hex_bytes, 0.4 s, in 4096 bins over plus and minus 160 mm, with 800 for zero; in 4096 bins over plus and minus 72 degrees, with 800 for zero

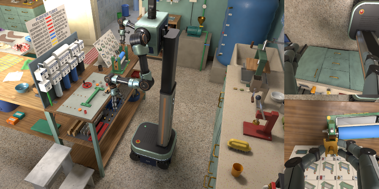R -214 1054 2252, 0 100 0, -25 0 -97, 22, tips 0 -21 145, 12 18 147, -12 19 147. L -200 1216 1411, 28 92 -28, 39 16 91, 126, tips 0 75 145, 12 -74 147, -12 -74 147. Base. Camera 1293, -1 62 78, 100 1 0

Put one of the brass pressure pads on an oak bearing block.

7DE8319C47F47F7800F0B8008008008008008008008008008028047FD800800800000800800800800800800800800800800800800
